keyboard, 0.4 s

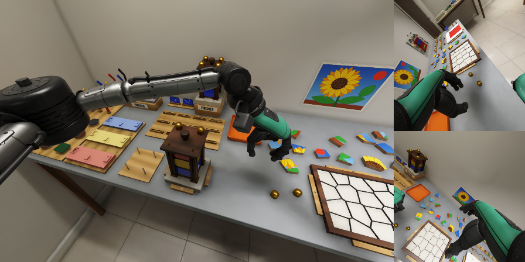R 409 42 187, 0 100 1, 16 -1 99, 96, tips 15 -12 123, 21 106 124, 4 106 125, -13 107 122, -28 104 102. L 165 325 258, 0 100 1, -99 0 15, 37, tips 15 -20 124, 24 -73 125, 6 -73 125, -10 -40 66, -21 -39 59. Base. Head 9 33. Camera 460, -2 68 73, 100 3 0

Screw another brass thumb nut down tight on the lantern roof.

L> d38 f46 s20 k1 q36 x1
